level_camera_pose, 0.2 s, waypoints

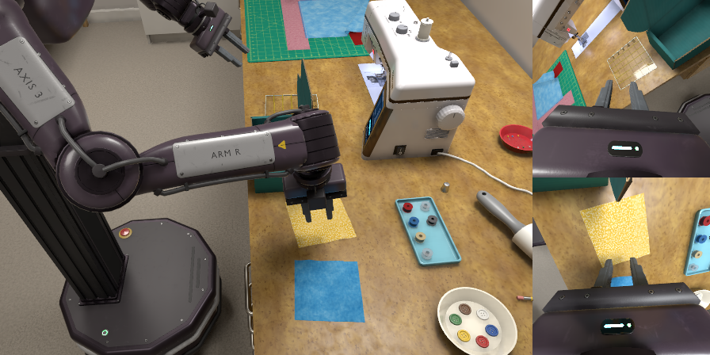R 87 654 520, 15 99 7, 99 -15 4, 31. L -81 549 955, 70 71 4, -46 50 -74, 30. Base. Camera 1484, -2 72 69, 100 3 0
R522663380515599507599485504031 L480637489570571504454550426030 B500500500

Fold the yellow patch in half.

R524668385505600502599495515031
